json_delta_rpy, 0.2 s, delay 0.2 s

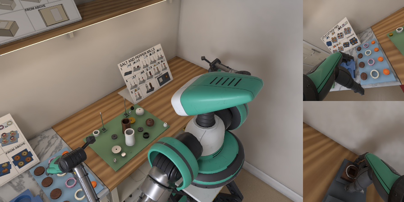R 442 -785 36, 25 2 -97, 10 -100 1, 52, tips 15 0 124, 15 90 125, 6 43 68, -10 42 59, -22 41 53. L 342 480 239, 0 0 -100, -96 -26 0, 96, tips 15 12 123, 21 -106 124, 4 -106 125, -13 -107 122, -28 -104 102. Base. Camera -231 600 1037, 52 -55 -65, -73 -69 0

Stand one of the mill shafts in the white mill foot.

{"right": {"position": {"x": 2.4, "y": 5.5, "z": 18.6}, "rotation": {"roll": 0.1, "pitch": 0.0, "yaw": 0.3}, "grip": 0.53, "thumb": {"thumb_x": 0.0, "thumb_y": 2.3, "thumb_z": -0.1}, "ring": {"ring_x": 0.1, "ring_y": 0.9, "ring_z": 0.4}, "little": {"little_x": -0.4, "little_y": 0.0, "little_z": 1.5}}}
